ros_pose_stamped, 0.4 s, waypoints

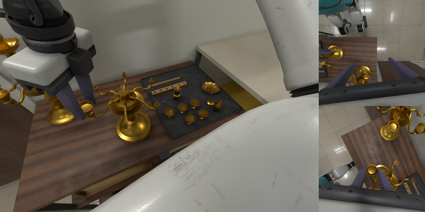R 403 15 222, 11 14 -98, 73 -68 -1, 40. L 450 260 324, 0 0 -100, 0 100 0, 128. Base. Head -32 52. Camera 134 -40 476, 53 -33 -78, -53 -85 0
right_pose: {position: {x: 0.4027, y: 0.0148, z: 0.2218}, orientation: {x: -0.913, y: -0.398, z: -0.081, w: 0.042}}
right_gripper: {position: 0.0399}
left_pose: {position: {x: 0.4497, y: 0.2600, z: 0.3237}, orientation: {x: -0.001, y: 1.000, z: 0.000, w: 0.000}}
left_gripper: {position: 0.1280}
base: {forward: 0.0000, left: 0.0000, turn_left: 0.000}
head: {pan: -0.558, tilt: 0.900}

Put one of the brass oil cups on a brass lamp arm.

right_pose: {position: {x: 0.4028, y: 0.0148, z: 0.2145}, orientation: {x: -0.913, y: -0.398, z: -0.081, w: 0.042}}
right_gripper: {position: 0.0529}
left_pose: {position: {x: 0.4498, y: 0.2602, z: 0.3236}, orientation: {x: -0.001, y: 1.000, z: 0.000, w: 0.000}}
head: {pan: -0.557, tilt: 0.900}
